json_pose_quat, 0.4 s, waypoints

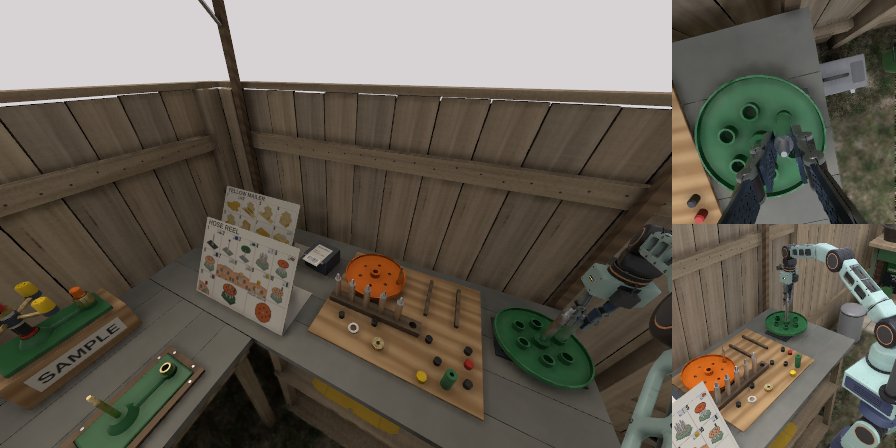R 699 -107 148, 2 -1 -100, 25 -97 1, 20. Base. Camera -12 191 727, 64 52 -57, 63 -77 0
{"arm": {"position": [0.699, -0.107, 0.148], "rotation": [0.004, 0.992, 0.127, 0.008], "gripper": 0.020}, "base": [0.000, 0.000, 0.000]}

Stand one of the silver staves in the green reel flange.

{"arm": {"gripper": 0.037}}
